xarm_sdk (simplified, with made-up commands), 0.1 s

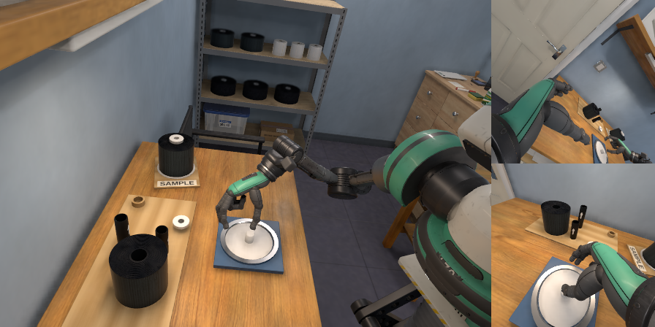R 478 -262 74, 10 46 -88, 98 -19 1, 52, tips 15 13 124, 24 80 125, 7 80 125, -10 41 64, -22 40 58. L 418 304 269, 26 -96 -11, -96 -27 9, 96, tips 15 12 123, 21 -106 124, 4 -106 125, -13 -107 122, -28 -104 102. Base. Camera 663 275 639, -26 -79 -56, -97 23 12
right.set_servo_cartesian([478.0, -261.7, 74.0, 179.3, -27.8, 79.4])
right.set_gripper_position(461)
right.move_thumb(15.1, 13.2, 124.1)
right.move_index(23.7, 80.1, 125.2)
right.move_middle(6.5, 80.3, 124.8)
right.move_ring(-10.0, 41.3, 64.1)
right.move_little(-21.8, 40.0, 57.6)
left.set_servo_cartesian([417.7, 304.2, 268.6, 140.0, -81.5, -34.4])
left.set_gripper_position(850)
left.move_thumb(15.0, 12.0, 123.1)
left.move_index(21.1, -105.6, 124.2)
left.move_middle(4.0, -106.2, 125.3)
left.move_ring(-12.6, -106.9, 121.5)
left.move_little(-28.1, -104.4, 102.2)
base.move(0.0, 0.0, 0.0)

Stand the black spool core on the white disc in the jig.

right.set_servo_cartesian([529.5, -269.2, 93.5, 179.5, -26.8, 75.8])
right.set_gripper_position(462)
right.move_thumb(15.2, 13.6, 124.1)
right.move_index(23.6, 80.3, 125.2)
right.move_middle(6.6, 80.4, 124.7)
right.move_ring(-10.0, 41.1, 65.4)
right.move_little(-21.7, 39.9, 58.0)
left.set_servo_cartesian([418.2, 304.3, 268.2, 139.9, -81.5, -34.3])
base.move(0.0, 0.1, 0.0)
